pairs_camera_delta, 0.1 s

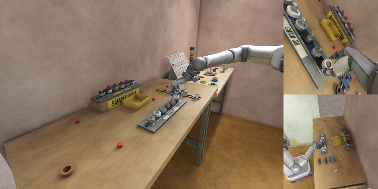R 196 9 725, 6 93 37, -91 -11 40, 18, tips 12 18 104, 13 59 105, 6 38 53, -9 36 47. Base. Camera 340, -6 -93 -38

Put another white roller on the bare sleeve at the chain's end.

position x=+0 y=+6 z=+2 grip=-15 thumb thumb_x=+1 thumb_y=+15 thumb_z=-3 index index_x=+2 index_y=-13 index_z=-3 middle middle_x=+0 middle_y=+0 middle_z=+1 ring ring_x=+0 ring_y=+0 ring_z=+0 | base forward=+0 left=+0 turn_left=+0.0
